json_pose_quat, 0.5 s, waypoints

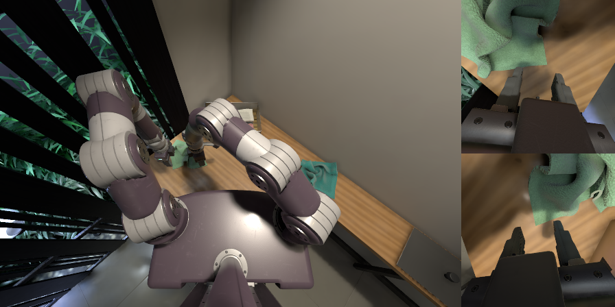R 370 151 878, 1 0 -100, 96 29 1, 46. L 363 302 888, 0 0 -100, -100 0 0, 46. Base. Head 0 63. Camera 6 3 1657, 45 0 -89, 0 -100 0
{"right": {"position": [0.370, 0.151, 0.878], "rotation": [0.001, 0.596, 0.803, 0.004], "gripper": 0.046}, "left": {"position": [0.363, 0.302, 0.888], "rotation": [0.001, -0.707, 0.707, -0.001], "gripper": 0.046}, "base": [0.000, 0.000, 0.000], "head": [0.003, 1.098]}

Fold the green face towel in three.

{"right": {"position": [0.366, 0.152, 0.820], "rotation": [0.000, 0.574, 0.819, 0.004]}, "left": {"position": [0.356, 0.291, 0.818], "rotation": [0.000, -0.813, 0.582, -0.002]}}
